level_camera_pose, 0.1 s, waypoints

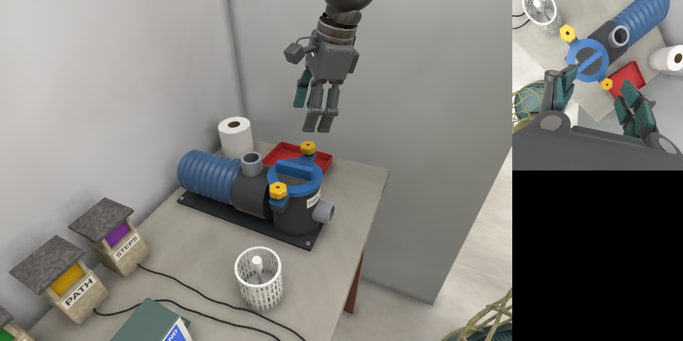R 78 295 543, -23 97 9, -11 -12 99, 74. Base. Camera 596, -7 62 78, 99 11 0
R519574386477597509489488599074 B500500500

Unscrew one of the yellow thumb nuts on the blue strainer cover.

R520581397490599505504495600057
